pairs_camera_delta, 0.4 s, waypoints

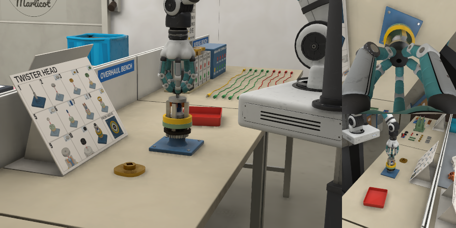R 20 -82 1570, -1 97 24, 58 20 -79, 28, tips 0 -23 146, 21 -7 146, 14 18 147, -11 18 147, -21 -7 146. Camera 490, 1 -97 -24

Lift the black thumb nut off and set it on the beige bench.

position x=-45 y=-4 z=-31 rotation rx=-0.2 ry=+6.0 rz=+1.4 grip=-15 thumb thumb_x=+0 thumb_y=+20 thumb_z=-11 index index_x=-27 index_y=+7 index_z=-17 middle middle_x=-19 middle_y=-25 middle_z=-20 ring ring_x=+18 ring_y=-26 ring_z=-20 little little_x=+27 little_y=+12 little_z=-18
